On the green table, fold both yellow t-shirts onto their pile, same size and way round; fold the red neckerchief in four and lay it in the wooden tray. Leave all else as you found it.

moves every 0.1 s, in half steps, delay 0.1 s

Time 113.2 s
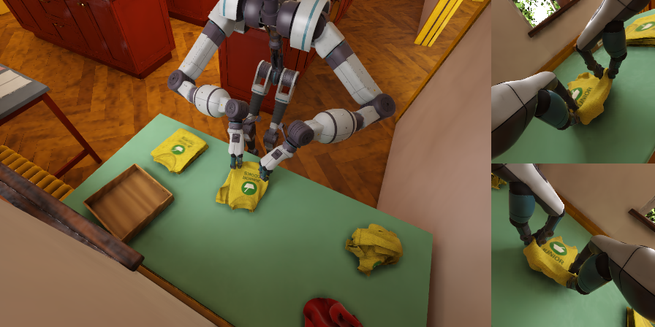C554 R496720409498599485486485402004t521542654i530566655m506567655e418695522 L528720394489599491577514562000t522456654i532435655m506438654e659680460

R494456497 L495456486496496504500
R491456493496502500500 L494456482496498504500
R491456491494502501500 L494456482494498505500
R493466493494502501500 L495464484496498504500
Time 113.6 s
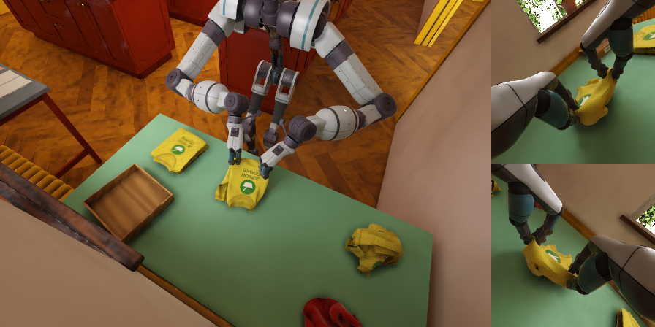C554 R494711408497598481485481403004t521543654i530566655m506567655e417692520 L526711391486598488576518563000t522456654i532434655m506438654e659679458

R493474495 L495476490498498504500
R496488496 L495488494
R498496498
L500500498
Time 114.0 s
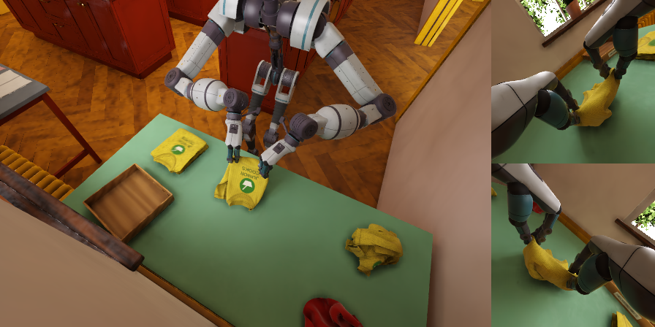C554 R493708407497598480484480403004t521543654i530566655m506567655e417691520 L525708389484598487575520563000t522456654i532434656m506438654e658679457

hold
hold
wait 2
R498492498498502500500 L500492498498498500500
R496482496 L497482494
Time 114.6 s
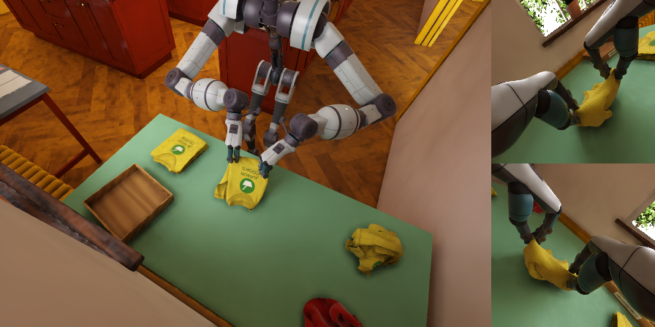C554 R493708407497598480484480403004t521543654i530566655m506567655e417691520 L526708389484598487574520564000t522456654i532434656m506438654e658678457

R493470493498504500500 L495470490498496500500
R491464489498504502500e498480482 L495462486498496502500
R491460487498506502500e498478480 L495460486498496502500
R491458487498506500500e498478482 L495458484498496502500
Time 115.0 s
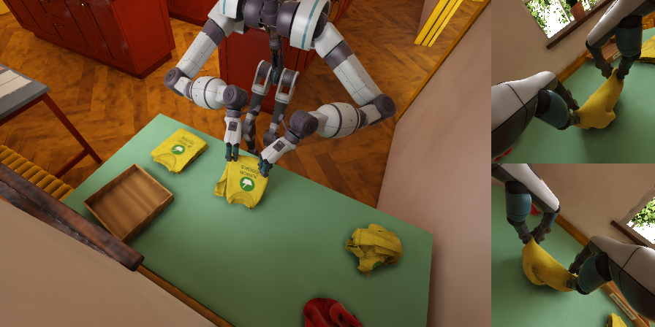C554 R491701405495597478481478404004t521543654i530566655m506567655e417688517 L525701386484598485572522565000t522456654i532434656m506438654e656678455

R491460489498506500500e501482484 L495458484498496500500
R489458487496504500500e499482484 L493456485498494502500
R489460489496504502500e498482482 L493458485498494502500
R489460487498504502500e500482482 L493460485498496502500
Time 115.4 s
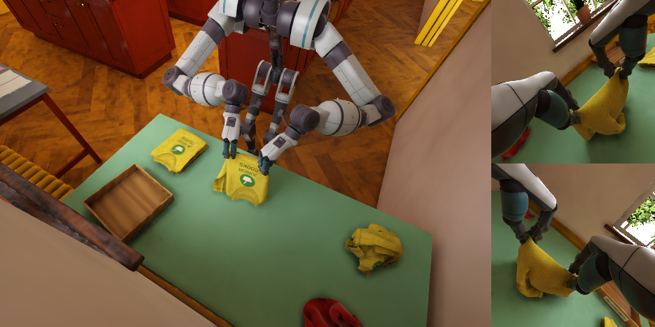C554 R489693402494597477478476405004t521543654i530566655m506568655e417684513 L523692383483597484570524568000t522456654i532434656m506438654e653677452

R491456487498504500500e500478482 L494458482498496500500
R491456485498504500500 L494458482
R489460487 L495460484498498500500
R489460485 L492460483498498500500
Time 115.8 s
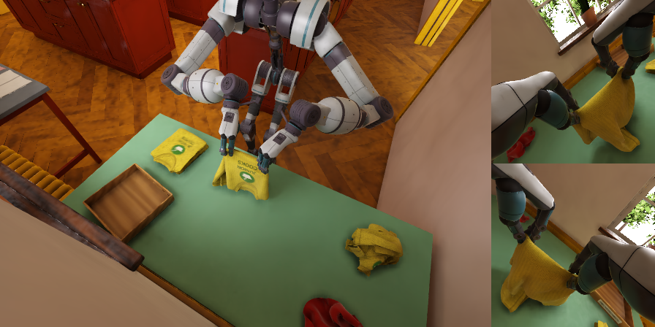C554 R487684399493597476476475406004t521543654i530566655m506568655e417680510 L522684380483597482568525569000t522456654i532434656m506438654e650676448

R489460485500502500500 L492460483
R489458485 L492460483500498500500
R487458485498504500500 L492458483498498502500
R489460485 L492460483
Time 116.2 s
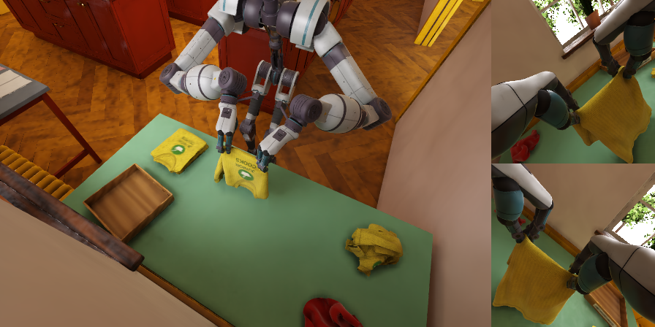C554 R485676396493597475474474407003t521543654i530566655m506568655e417676507 L520676376483597482567525569000t522456654i532434656m506438654e646675445

R491468489e497476488 L495466484498498500500
R493474491 L497476488500498500500
R495486494 L497488494
hold
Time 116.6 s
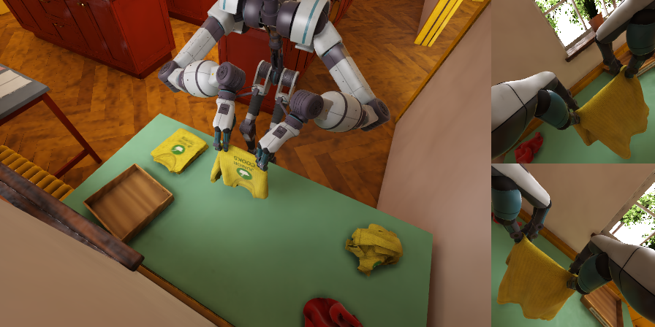C554 R484671394493597475474474407003t521543654i530566656m506568655e417672505 L519671374483597481567526570000t522455654i532434656m506438654e643673442

L500498500
hold
hold
hold
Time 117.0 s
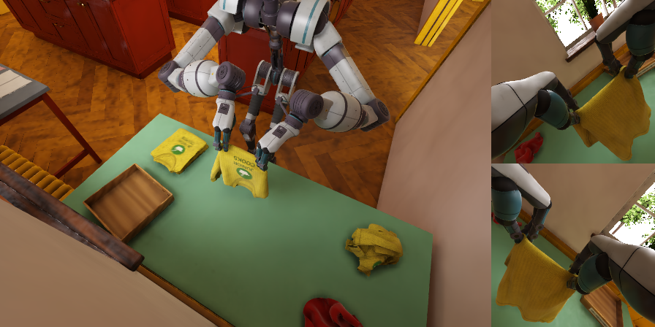C554 R484671394493597475474474407003t521543654i530566656m506568655e417672505 L519671374482597481567526570000t522455654i532434656m506438654e643673442

hold
hold
hold
hold
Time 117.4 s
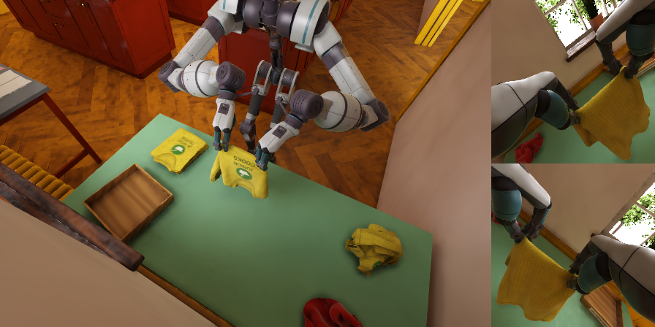C554 R484671394493597475474474407003t521543654i530566656m506568655e417672505 L519671374482597481567526570000t522455654i532434656m506438654e643673442

hold
hold
hold
hold
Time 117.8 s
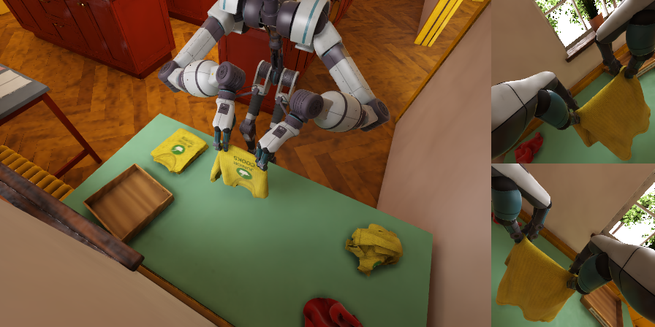C554 R484671394493597475474474407003t521543654i530566656m506568655e417672505 L519671374482597481567526570000t522455654i532434656m506438654e643673442

hold
hold
hold
hold
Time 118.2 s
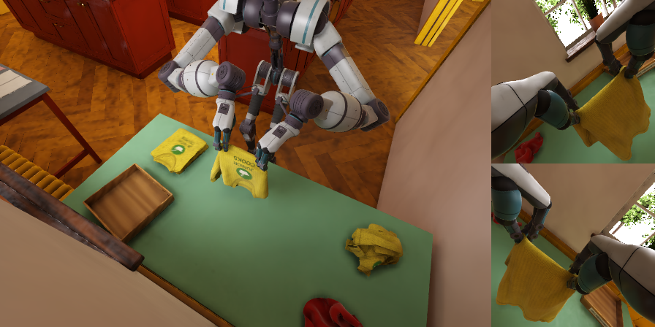C554 R484671394493597475474474407003t521543654i530566656m506568655e417672505 L519671374482597481567526570000t522455654i532434656m506438654e643673442

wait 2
R505500512 L507500511
R512500523 L514498523
R519500538 L521498538
R526500548 L526498548
